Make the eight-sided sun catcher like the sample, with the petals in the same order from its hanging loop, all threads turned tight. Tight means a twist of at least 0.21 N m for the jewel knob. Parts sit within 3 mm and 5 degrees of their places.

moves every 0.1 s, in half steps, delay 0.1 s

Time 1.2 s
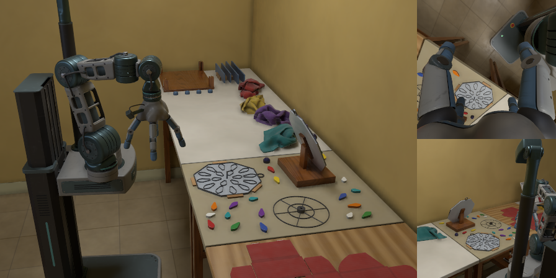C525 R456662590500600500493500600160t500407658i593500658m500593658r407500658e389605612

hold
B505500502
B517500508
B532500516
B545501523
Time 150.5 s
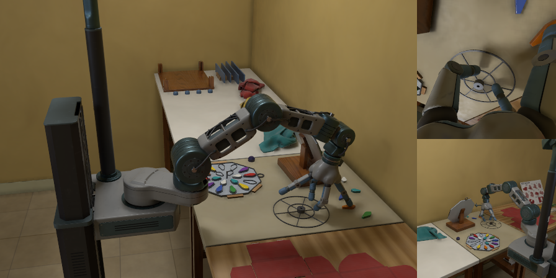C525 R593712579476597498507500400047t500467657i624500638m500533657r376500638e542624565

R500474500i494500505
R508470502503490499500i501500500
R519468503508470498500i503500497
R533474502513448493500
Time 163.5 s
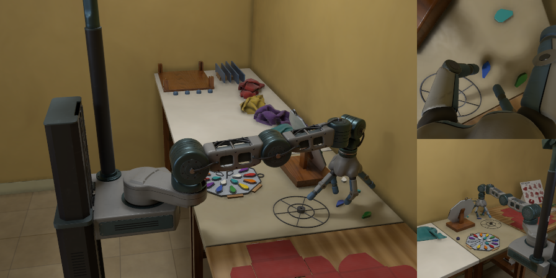C525 R617709585500600500546500411050t500466657i624500638m500534658r376500638e552653563

R499500502500410500500
R499500502500410500500
R501500503500412500500
R501500503500412500500
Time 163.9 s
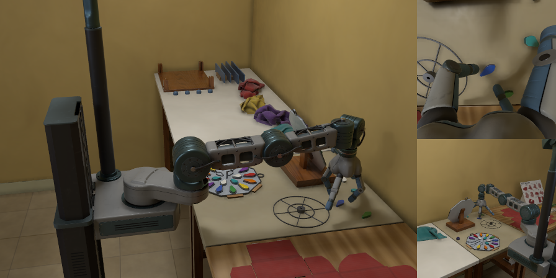C525 R617709586500600500590500457050t500466657i624500638m500534658r376500638e553653564

R501500503500410500500
R501500503500410500500
R501500503498412499500
R501500503498412499500
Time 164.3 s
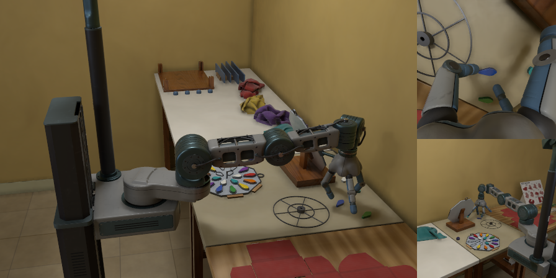C525 R618709587501600500596499528050t500466657i624500638m500534658r376500638e555653565

R499500502499412502500
R501500503499414502500
R500500504500430500500
R501500503500448500500
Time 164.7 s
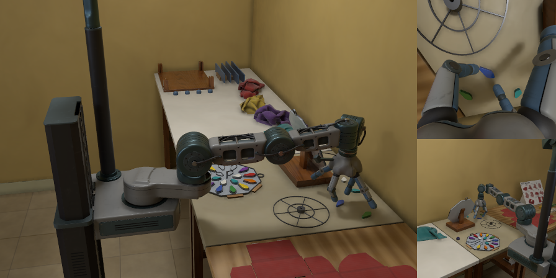C525 R618709587500600500566500575050t500466657i624500638m500534658r376500638e556653567

R502500501500472500500
hold
hold
hold
R498518499t500505500m500495500
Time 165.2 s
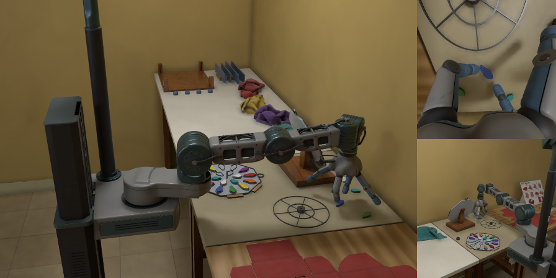C525 R618709587500600500560500580050t500466657i624500638m500534658r376500638e556653568

R498536499
R500532500t500505500m500495500
R500514500t500505500m500495500
R500502500t500505500m500495500
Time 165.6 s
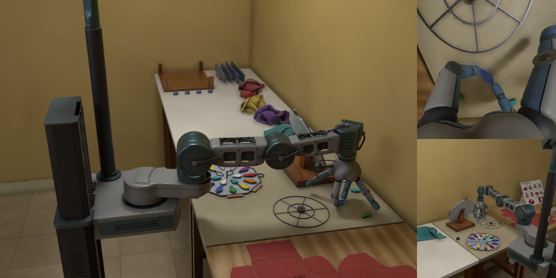C525 R618715587500600500560500580039t500471657i624500638m500529658r376500638e556658568

Rt500502500m500498500
Rt500502499i499500501m500495498r501500501
Rt500504498i497500503m500492496r504500504
Ri495500504r506500506
Rt500505498i493500505m500492497r507500506
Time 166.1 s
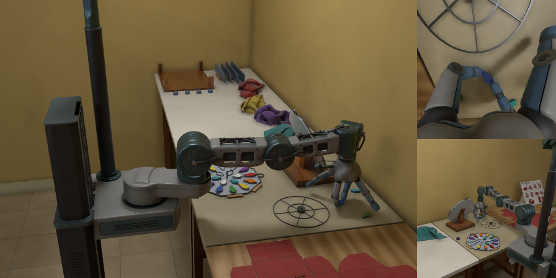C525 R618715587500600500560500580029t500476656i621500640m500524656r379500641e556658568

Rt500504499i493500505m500493498r507500506
R500500500i493500505r507500506
R500498500i494500504r507500505
R497484501500498500500i494500504
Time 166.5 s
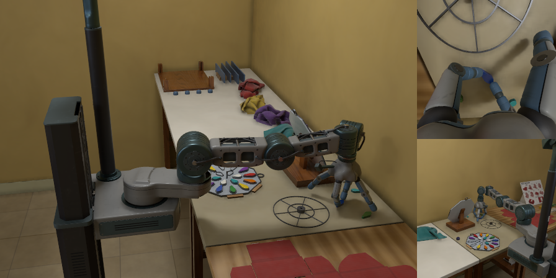C525 R618714587500600500560500580028t500476657i613500646m500523656r387500648e556658568

R489460503500496500500i495500504m500493497r504500502
R475450509501494498500t500504498i495500503r505500503
R454460514504490497500i495500503r506500504
R439476517505486498500i494500504r507500504
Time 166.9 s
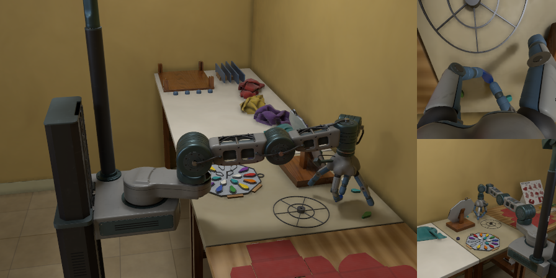C525 R614707589501600501558499582028t500476656i608500650m500523656r392500651e555651566

R431482518506484501500
R428488520506484501500i495500503r502500501
R422496522507482499500i493500503r503500501
R419500520507482499500
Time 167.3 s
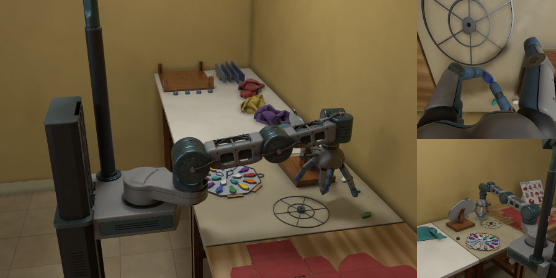C525 R598704593503600505547494588028t500476656i601500654m500523656r398500654e548650560

R409500530507482499500
R394502545508478498500r503500501
R383500557508478498500
R383500566507482499500e399506510
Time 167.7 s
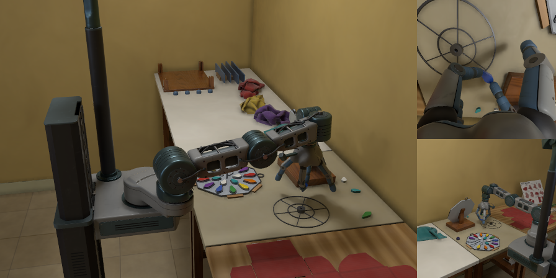C525 R581704600505599510535489593028t500476656i597500655m500523656r401500655e532652557

R390502582504486500500
R396500592e412500537
R405500601502496501500e421498546
R408500603502498501500
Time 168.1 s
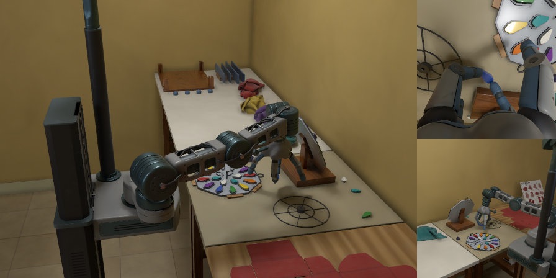C525 R556704619504599512527487595028t500476656i597500655m500523656r403500656e513653564

R410500604
R415502604
R413502603
R414506601
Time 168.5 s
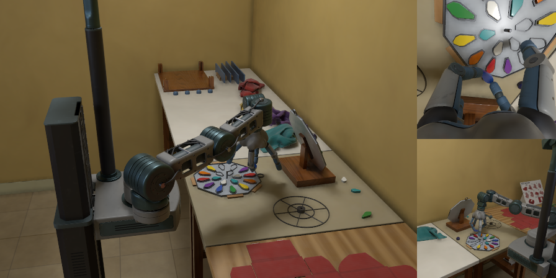C525 R538704641504599513527487595028t500476656i597500655m500523656r403500656e505654577

R430516583
R456524552e465528527
R479530527e446526503
R486526513e447518497
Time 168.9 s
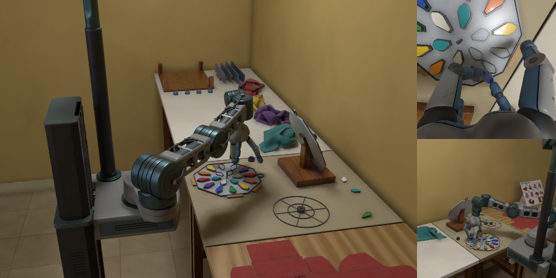C525 R527709654504599512527487595028t500476656i597500655m500523656r403500656e498658583

R494516506e470514497
R502506501
hold
hold
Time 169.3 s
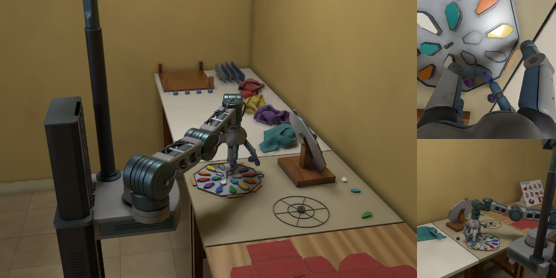C525 R526711654504599513527487595028t500476656i597500655m500523656r403500656e494660583

R501504498
R502510496
R500510496
R499506497497500501500
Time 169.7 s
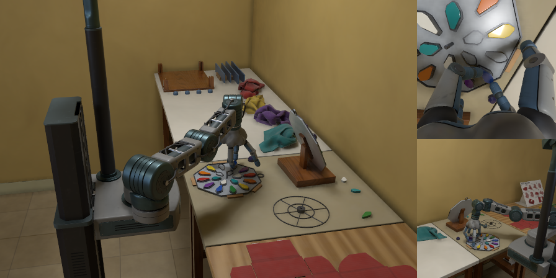C525 R526712654504599513527486595028t500476656i597500655m500523656r403500656e494661583

R499504497492500502500
R501504498486500504500
R502504501483500507500
R502504505483500507500
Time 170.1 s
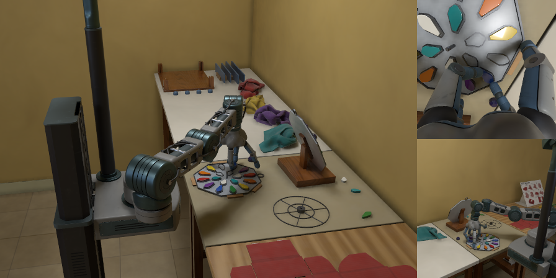C525 R526713653502600506527493596028t500476656i597500655m500523656r403500656e497658586

hold
hold
hold
R500500500
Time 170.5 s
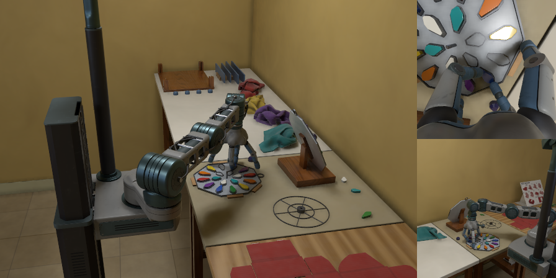C525 R526713654500600500527500596028t500476656i597500655m500523656r403500656e499657589

hold
Rt500503499i503500499m500494498r497500499
R500498500t500499500i510500495m500499499r487500493
R500494500t500496501i519500489m500504501r484500491
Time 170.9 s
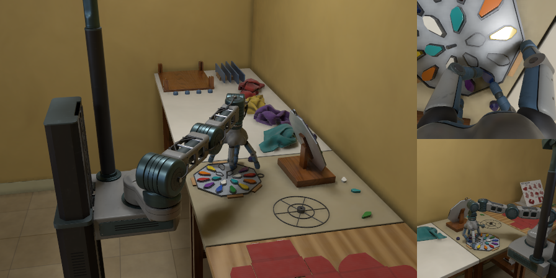C525 R526713654500600500527500596028t500476656i599500655m500523656r401500655e499657589

R500488500t500495501i521500486m500506501r481500487
R504474493499504502500i517500487r484500488
R509456482499514502500i510500492
R528452456500534504500r494500495
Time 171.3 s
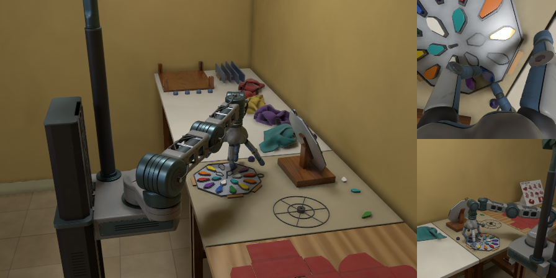C525 R527710653499600500529500596038t500471657i621500641m500528657r380500642e499650587

R547464421497560510500
R563478395495580513500
R570488386493588512500
R569492385491588513500
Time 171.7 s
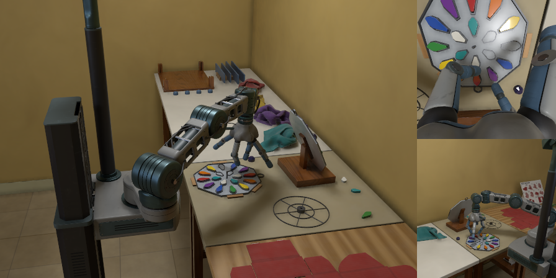C525 R537703636493600500568505573039t500471657i624500638m500529657r377500638e504632575

R569494385489588512500
R570494388486588513500
R570494388484586512500
R574492392483586511500
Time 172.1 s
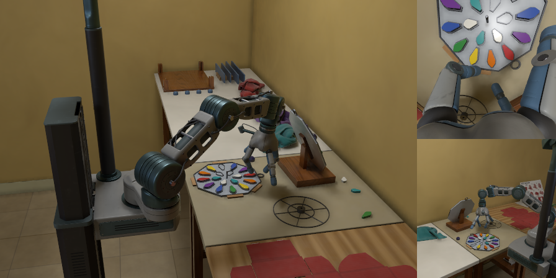C525 R551701612483599499597517517039t500471657i624500638m500529657r377500638e514622563

R583492397479588509500
R591492406478588507500
R601494414478588504500
R608494422478586502500
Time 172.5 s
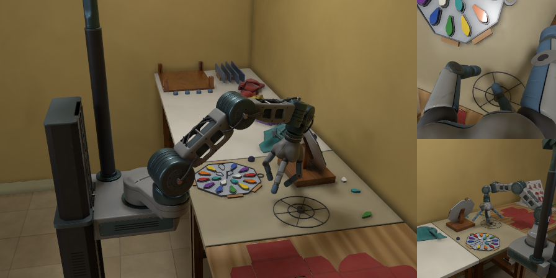C525 R571700590476597499582520447039t500471657i624500638m500529657r377500638e527619558

R615494430478584499500
R612494440479578498500
R597494450481568497500
R587494456483560498500
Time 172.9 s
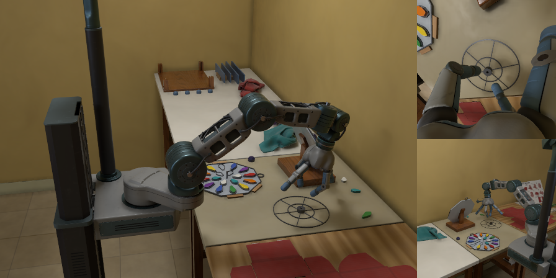C525 R591699578475597499546511412039t500471657i624500638m500529657r377500638e542622560

R580494461485552499500
R573494466486546497500
R550494479490532497500
R526494489495514497500
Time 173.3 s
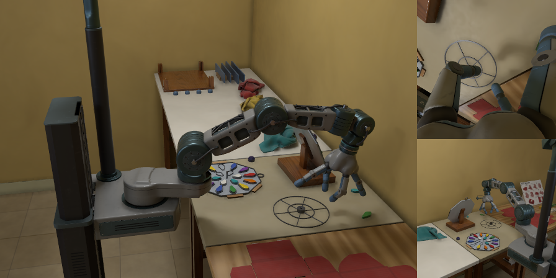C525 R605698571475597499511502401039t500471657i624500638m500529657r377500638e550631569

hold
hold
hold
hold
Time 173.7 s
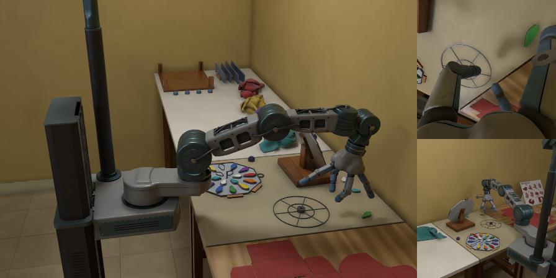C525 R607698570476597498508500400039t500471657i624500638m500529657r377500638e551633568

R500504500
R498520495
R494538490
R491550486
